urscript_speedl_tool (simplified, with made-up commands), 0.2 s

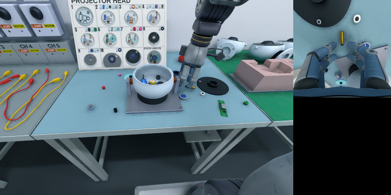R 157 279 398, -9 100 2, -25 0 -97, 26, tips 19 -21 147, 18 22 147, -18 22 146, -18 -22 147. Base. Head -4 43. Camera 1071, 0 68 73, 100 0 0

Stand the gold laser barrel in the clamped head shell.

speedl(in_tool([0.005, 0.000, 0.060, 0.00, 0.00, 0.00]), a=5)
rq_move(217)
set_thumb([0.000, 0.005, 0.000])
set_index([0.000, -0.007, 0.000])
set_middle([0.000, -0.008, 0.000])
set_ring([0.000, 0.014, 0.000])
set_base([0.000, 0.000, 0.00])
set_head([0.00, 0.00])
